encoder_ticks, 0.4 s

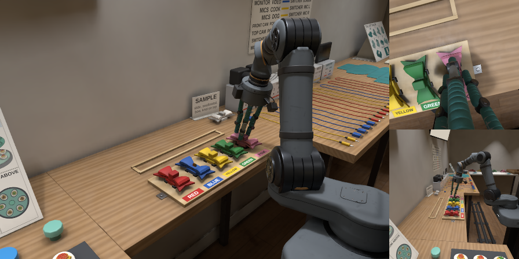R joints -16 58 15 101 -6 63 -95, 526 -180 918, 23 0 -97, 48 -87 11, 31. Torso joints 632. Base. Camera -52 613 1383, 65 -63 -43, -69 -72 0
1866,2709,2221,3201,1978,2768,969,31,632,0,0,2048

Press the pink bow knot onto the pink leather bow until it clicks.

1864,2712,2220,3206,1982,2759,969,28,632,0,0,2048
